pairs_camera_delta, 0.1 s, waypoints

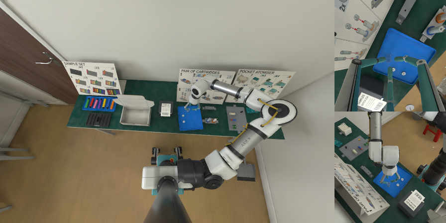R 192 -31 928, 1 37 93, -5 93 -37, 30, tips 0 -21 199, 19 10 199, -18 10 199. Base. Camera 940, 0 -36 -93

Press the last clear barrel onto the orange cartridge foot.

position x=-6 y=+0 z=+14 rotation rx=+0.5 ry=-0.3 rz=+0.1 grip=-1 thumb thumb_x=+0 thumb_y=+1 thumb_z=+0 index index_x=-1 index_y=+0 index_z=+0 middle middle_x=+0 middle_y=+0 middle_z=+0 | base forward=+0 left=+1 turn_left=+0.0
